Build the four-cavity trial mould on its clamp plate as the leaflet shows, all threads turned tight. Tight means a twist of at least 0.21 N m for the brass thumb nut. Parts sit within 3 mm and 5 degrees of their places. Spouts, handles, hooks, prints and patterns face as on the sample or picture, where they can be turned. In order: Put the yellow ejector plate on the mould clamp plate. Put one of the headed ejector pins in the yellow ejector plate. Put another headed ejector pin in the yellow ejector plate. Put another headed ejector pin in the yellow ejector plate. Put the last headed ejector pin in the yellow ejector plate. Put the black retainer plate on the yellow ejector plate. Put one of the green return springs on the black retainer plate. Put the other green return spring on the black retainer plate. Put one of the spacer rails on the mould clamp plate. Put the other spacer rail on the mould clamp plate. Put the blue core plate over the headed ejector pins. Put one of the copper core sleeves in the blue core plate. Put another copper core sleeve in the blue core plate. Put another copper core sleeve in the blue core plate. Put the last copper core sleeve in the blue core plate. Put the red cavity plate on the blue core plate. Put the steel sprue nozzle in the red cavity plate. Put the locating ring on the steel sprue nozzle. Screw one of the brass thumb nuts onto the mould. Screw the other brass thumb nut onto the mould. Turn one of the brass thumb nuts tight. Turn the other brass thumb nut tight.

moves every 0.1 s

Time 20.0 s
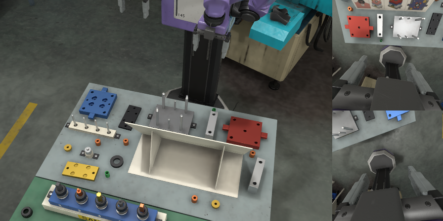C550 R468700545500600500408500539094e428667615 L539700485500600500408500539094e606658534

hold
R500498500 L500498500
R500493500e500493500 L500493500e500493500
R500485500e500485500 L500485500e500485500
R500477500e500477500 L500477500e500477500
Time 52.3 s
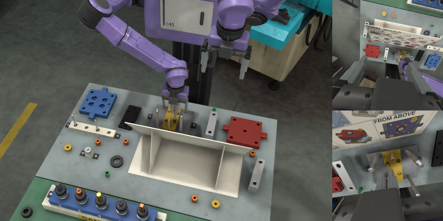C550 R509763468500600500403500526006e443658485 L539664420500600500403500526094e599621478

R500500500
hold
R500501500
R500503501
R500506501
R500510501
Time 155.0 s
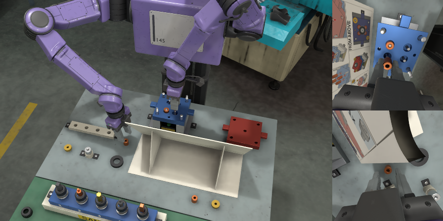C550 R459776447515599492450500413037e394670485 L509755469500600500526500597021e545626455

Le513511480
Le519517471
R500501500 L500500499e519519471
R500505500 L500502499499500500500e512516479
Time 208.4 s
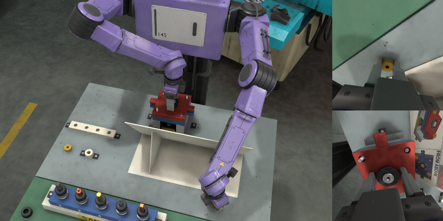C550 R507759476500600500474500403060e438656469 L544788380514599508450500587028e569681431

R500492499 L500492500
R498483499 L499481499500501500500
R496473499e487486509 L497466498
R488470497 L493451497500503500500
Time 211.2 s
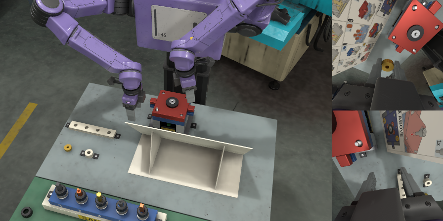C550 R469759462500600500474500403060e404659489 L522732458517599501490501599028e573619463

L497537567501506500500e452499509
L498539561501506501500e446503510
L498540553501506501500e443507512
L499537540501506501500e448510511
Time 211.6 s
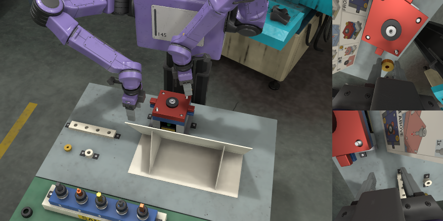C550 R469759462500600500474500403060e404659489 L522745479517599500497501600028e557619467

L499531526e458511508
L500521514
L500512506
L500505502500501500500
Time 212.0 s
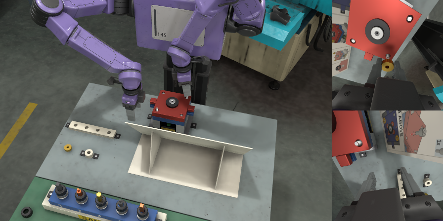C550 R469759462500600500474500403060e404659489 L522751484516599500500500600028e546622469

hold
hold
hold
L500502500
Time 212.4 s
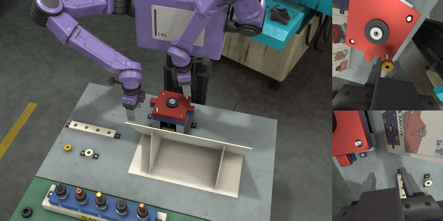C550 R469759462500600500474500403060e404659489 L522752484517599499501500600028e546622469

L500505499
L500509499
L500511499
L500511500
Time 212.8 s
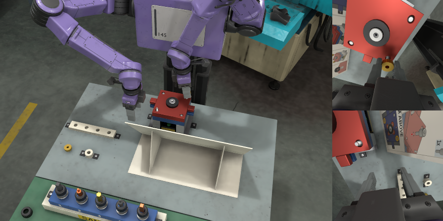C550 R469759462500600500474500403060e404659489 L522755484517599500501500600028e543623469

L500511500e492508495
L500508500e496508491
L500506500
hold
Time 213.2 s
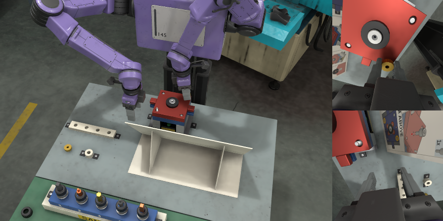C550 R469759462500600500474500403060e404659489 L522757484517599500501500600028e541626468

hold
hold
hold
L500501500501500500510
hold
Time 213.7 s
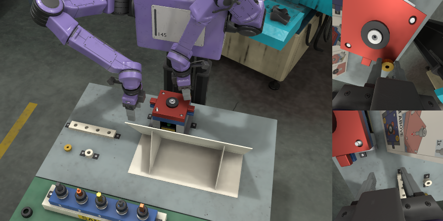C550 R469759462500600500474500403060e404659489 L522757484517599500501500600028e541626467

R500500500
hold
L500497500
L500493501
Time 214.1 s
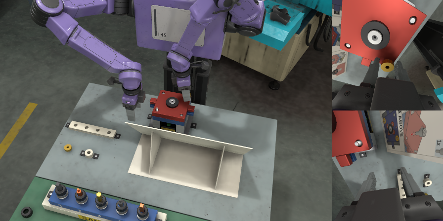C550 R469759462500600500474500403060e404659489 L522757484517599500501500600038e541626466

L500484500
L500475500
L501471500
L501474500
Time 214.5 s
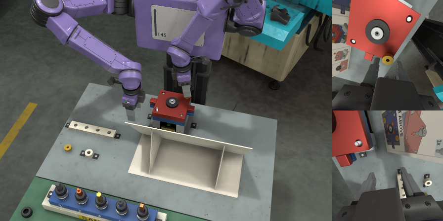C550 R469759462500600500474500403060e404659489 L522750484517599500501500600038e548623466

L501481501
hold
hold
hold
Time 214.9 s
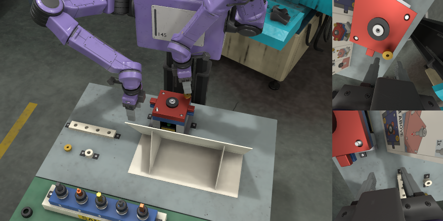C550 R469759462500600500474500403060e404659489 L522746484517599500501500600038e553621466

hold
hold
B496500500
B484500500
B468500498
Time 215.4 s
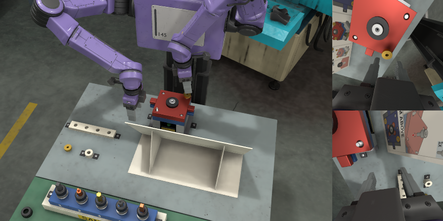C550 R470759463500600500475501403060e405659490 L523746485517599501499499600038e554621468

B453501493
B445501489
B443501491
B448502493
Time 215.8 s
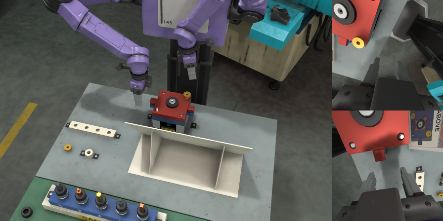C550 R476759485500600500475500403060e410659510 L528746507517599500500500600038e559621488

L499500496500500500500 B459502493
B476502495
hold
hold
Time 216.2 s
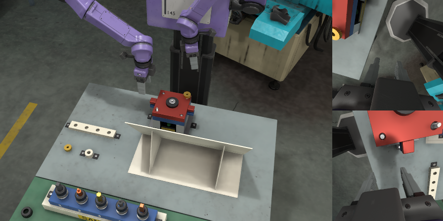C550 R478759497500600499473499404060e412659523 L530746519517599499501500600038e561620499

L499501496
hold
hold
hold
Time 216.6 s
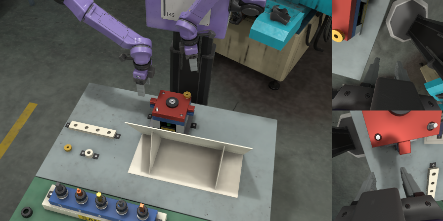C550 R477759495500600500474500404060e412659522 L530746517517599500501500600038e561621499

hold
hold
hold
hold
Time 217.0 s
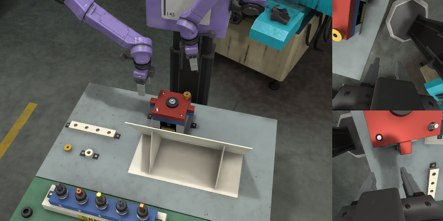C550 R477759495500600500474500403060e412659522 L530746517517599500501500600038e561621499

hold
R496500497500498500486 B500500500
R489501492500496500500
R476503482500491500500
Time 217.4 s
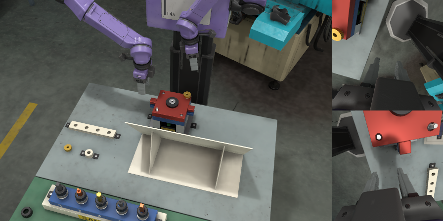C550 R477759495500600500475500403046e411659523 L530746517517599500501500600038e561621499

R464505474500487500500
R453506465500482500500e479516520
R445508459500480500500
R440508456500478500500
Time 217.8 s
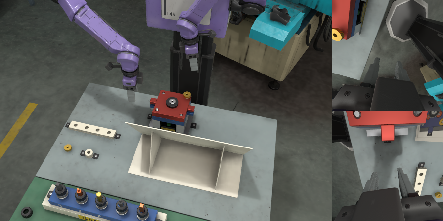C550 R464761485500600500492500400046e406663528 L530746517517599500501500600038e561620499

R437510455500477500500
R437509454499476500500
R437509453499476501500e494519504
R437509453499476501500
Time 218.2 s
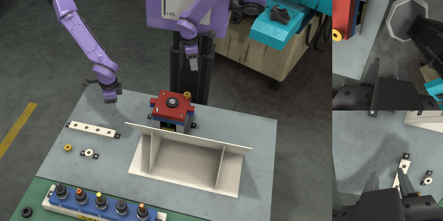C550 R444764471501600500517500401046e402668532 L530746517517599500501500600038e561620499

R437510454499476501500
R437510454499476500500
R438511454499476500500
R438513453499476500500
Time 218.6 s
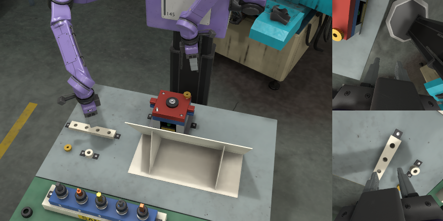C550 R424767457501600500541500409046e403674529 L530746517517599500501500600038e561620499

R440515454499475501500
R446521458499476501500
R456525465499478501500
R471526476499483500500
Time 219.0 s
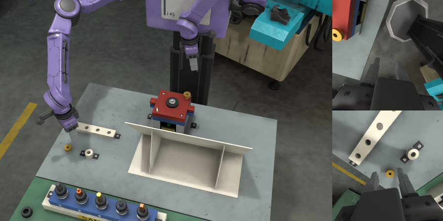C550 R406773444500600501563500422046e410683520 L530746517517599500501500600038e561620499

R484523486499489500500
R494515494
R499508497499497501500
hold
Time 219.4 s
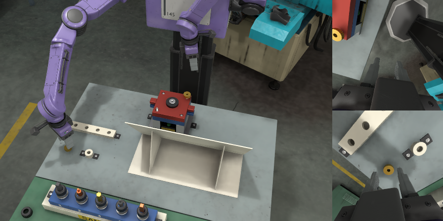C550 R402779441501600500570500429046e415690516 L530746517517599500501500600038e561620499

hold
hold
hold
hold
R500504499
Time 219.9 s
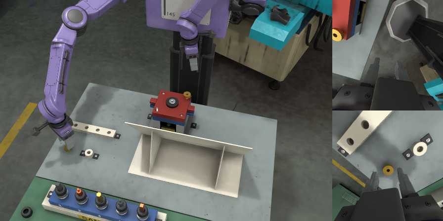C550 R402779441500600500571500429046e415690516 L530746517517599500501500600038e561620499

R500509499
R500518498
R500523498
R500523498
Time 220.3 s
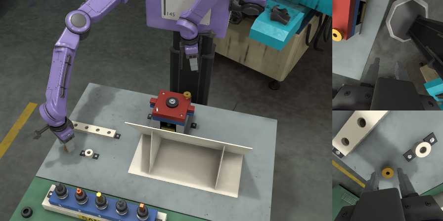C550 R402784440500600500571500429046e418693515 L530746517517599500501500600038e561620499

R500518499
R500511500
hold
hold
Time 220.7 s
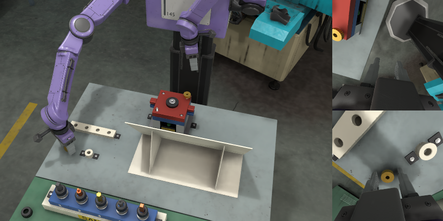C550 R402788440500600500571500429046e421697513 L530746517517599500501500600038e561620499

hold
R500500500500500500460
R500500500500500500460
R500500500500500500460
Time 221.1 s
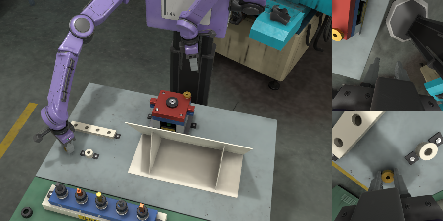C550 R402788440500600500571500429028e421697513 L530746517517599500501500600038e561620499

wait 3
R500494500 L500499498500498500504
R501487500e491493504 L499498496500495501500
R505473501500498500500 L498497493500490501500
R513462504500495500500 L497497489500485502500
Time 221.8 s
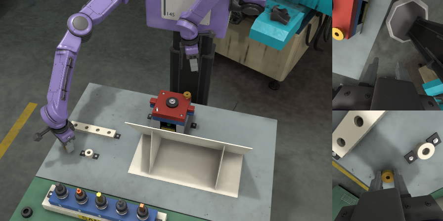C550 R402785440500600500571500430028e418695514 L530746516516599501496500600042e562620499

R528454509500488500500 L496497486500480502500
R542453515500483500500 L495496483499476502500
R555457519501478499500e478467518 L495496482499474502500
R562462521501476499500 L495496481499474503500
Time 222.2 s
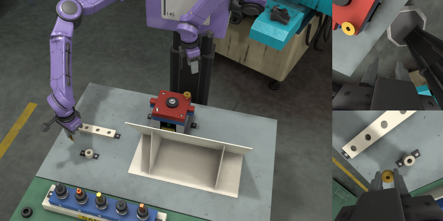C550 R410773442499600499579500439028e410682520 L528745512514599504477500597042e565620499

R566467522501475499500 L495496481499474503500
R568470522500474500500 L495496480498474503500
R569473523500474500500 L495496480498473502500
R569475523501473500500e502486499 L495495480498473502500
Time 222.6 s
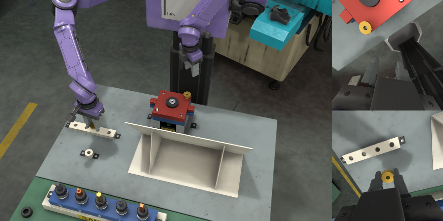C550 R433761449500600499594500465028e407675523 L527743505509599506447500585042e567618499

R569476523501473500500 L495495480498473502500
R569477523501473499500 L495496480498473502500
R569477523500473499500 L495496479498474502500e503498503
R568478523500474499500 L496497480498474502500e502498503
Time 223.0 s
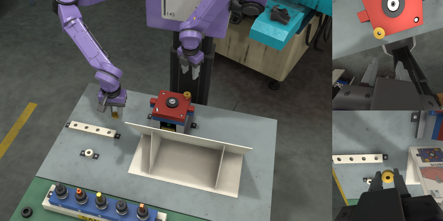C550 R454754456500600500600500493028e409671522 L525742499505600506425500566042e568618501

R567480522500474500500 L496497480497474502500e500498504
R566482522501474500500 L496497480497473502500
R564486521501473500500 L496498480497473501500
R560490520501474500500e524496480 L496499480497473501500
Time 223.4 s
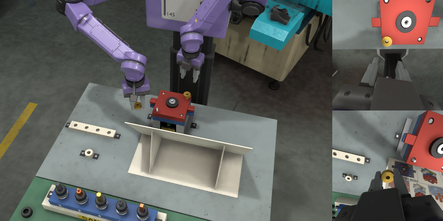C550 R475748463500600500598500522028e416667516 L523741493502600504409500541042e568617502

R551499517500476500500e523503481 L496502481497473501500
R541507514500479499500 L496505481497474501500
R526514509500484499500 L497510484497476500500
R515515505500488499500 L497514487498478500500
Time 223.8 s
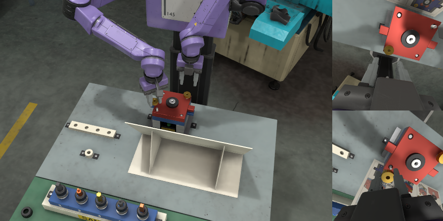C550 R490749467500600500589500545028e422669510 L522742487500600502401500514042e564617504

R506512502 L498517492498483500500
L499516495498488500500
L499511498499493500500
hold
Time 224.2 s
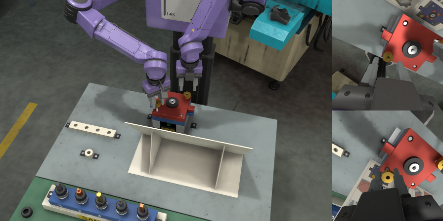C550 R491752468501600500587499550028e423670509 L522747484500600500400500498042e558619504

hold
L501501500
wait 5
L501500501
hold
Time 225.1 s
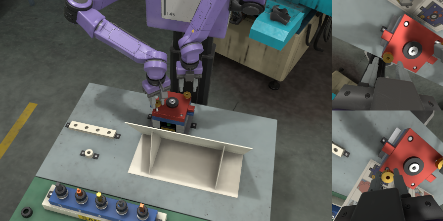C550 R491752468501600500587499550028e423670509 L522748485500600500400500497042e558619503

hold
L500500500
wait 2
R500502499
R500504498
R500508498
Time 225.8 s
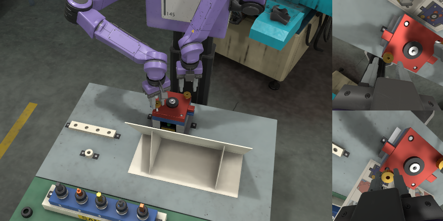C550 R491753468501600500587499550028e423671509 L522748485500600500400500497042e558619503

R500511499
R500512500
R500511500
R500508500
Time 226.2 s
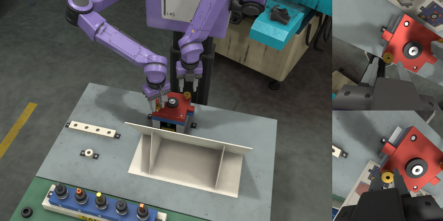C550 R491756467501600500587499550028e424672509 L522748484500600500400500497042e558619503

R500505500
R500503500
hold
hold
L500505499
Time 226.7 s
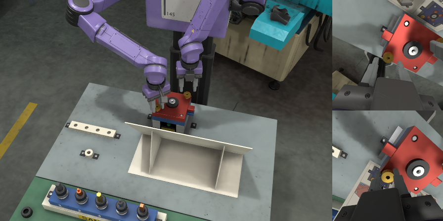C550 R491757467500600500587500550028e424673509 L522748485500600500400500497042e558619503

L499510499
L499518499
L499524499
L499524499
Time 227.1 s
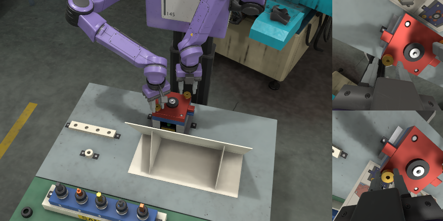C550 R491757467500600500587500550028e424673509 L522752484500600500400500497042e554622502

L499519499
L500512499
hold
hold
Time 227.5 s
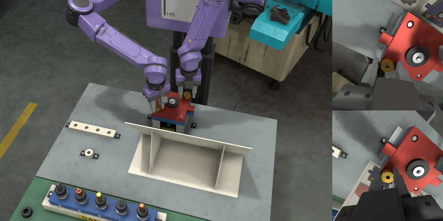C550 R491757467500600500587500550028e424673508 L521757484500600500400500497042e551625500

L500500500500500501460
L500500500500500500460
L500500500500500500469
hold
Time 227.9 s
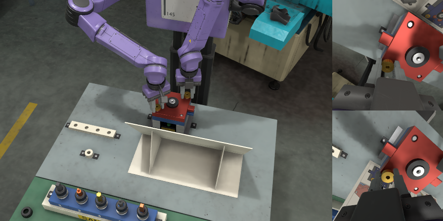C550 R491757467500600500587500550028e424673508 L522758484500600500400500497028e550625500

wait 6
L500501500
hold
hold
R500500500500513500500e500500500 L500501500500513500500
R500500500500528500500 L500501500500528500500
R500500500500547500500 L500501500500546500500
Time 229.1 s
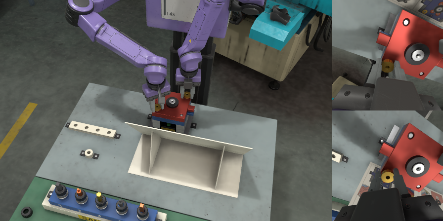C550 R491757467500600500593500535028e424673508 L522758484500600500401500512028e551626499

R500500500500561500500e507485498 L500501500500559500500e518505481
R500500500500569501500 L500501500500567500500
R500500500500572500500e508484498 L500501500500571500500
R500501500500573500500 L500501500500572500500
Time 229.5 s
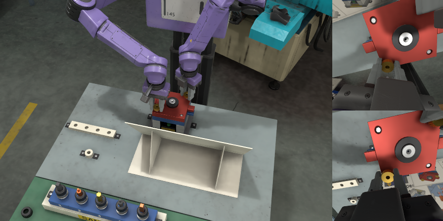C550 R491757467500600500593500464028e426667508 L522758484500600500432500574028e557627493

R500501500500574500500 L500501500500573500500
R500501500500574500500e513479498 L500501500500573500500
R500501500500575500500 L500501500500573500500
R500501500500574500500e514480498 L500501500500572500500e531521473
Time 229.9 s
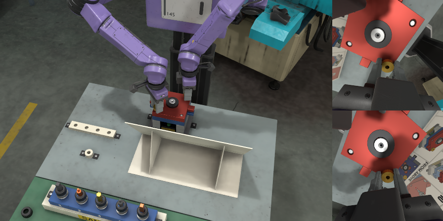C550 R491757467500600500539500408028e430661507 L522758484500600500504500600028e565631485

R500501500501575500500 L500501500500572500500
R500501500501574500500e517480499 L500501500500572500500
R500501500501574500500 L500501500500573500500
R500501500500574500500e520479500 L500501500500573500500
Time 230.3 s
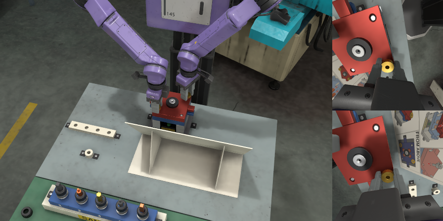C550 R491757467500600500461500408028e435654507 L522758484500600500573500568028e574638478

R500501500500574500500 L500501500500573500500
R500501500500575500500 L500501500500572500500e523525484
R500501500501573500500 L500501500500571500500
R500501500501566500500e524482502 L500501500500564500500
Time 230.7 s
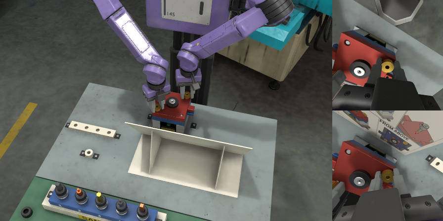C550 R491757467500600500411500455028e443647507 L521758484500600500600500507028e581645473

R500501500500554500510 L500501500500553500510
R500501500500536500500 L500501500500535500500
R500500500
R500499500500508500500
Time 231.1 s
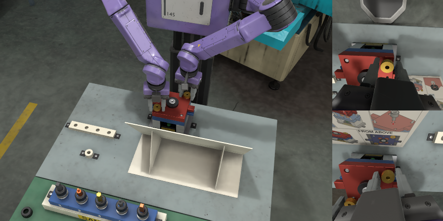C550 R491758467500600500400500502038e449643508 L522758484500600500591500460038e584649471

R500499500500500500500 L500500501500500500500
R500500500500488500500 L500500501500488500500
R500500500500473500500e486509498 L500500501500474500500e495494503
R500500500500456500500 L500500500500456500500
